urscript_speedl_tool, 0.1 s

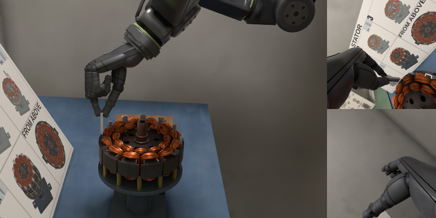R -156 183 996, -63 -12 -77, -77 -5 64, 81, tips 13 -10 103, 18 89 104, 3 90 105, -11 90 102, -24 88 86. L -81 365 687, -6 92 -39, 100 8 3, 0, tips 13 -34 105, 14 -45 105, 6 -37 56, -9 -34 50, -18 -34 45. Base. Camera 572, 3 46 89, 100 -6 0

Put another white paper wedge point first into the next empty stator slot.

speedl(in_tool([0.000, 0.000, 0.000, 0.00, 0.00, 0.00]), a=5) # right
rq_move(0) # right
set_thumb([0.000, 0.000, 0.000]) # right
set_index([0.000, 0.000, 0.000]) # right
set_middle([0.000, 0.000, 0.000]) # right
set_ring([0.000, 0.000, 0.000]) # right
set_little([0.000, 0.000, 0.000]) # right
speedl(in_tool([0.003, 0.007, 0.005, 0.04, -0.03, 0.13]), a=5) # left
rq_move(255) # left
set_thumb([0.000, 0.000, 0.000]) # left
set_index([0.000, 0.000, 0.000]) # left
set_middle([0.000, 0.000, 0.000]) # left
set_ring([0.000, 0.000, 0.000]) # left
set_little([0.000, 0.000, 0.000]) # left
set_base([0.000, 0.000, 0.00])
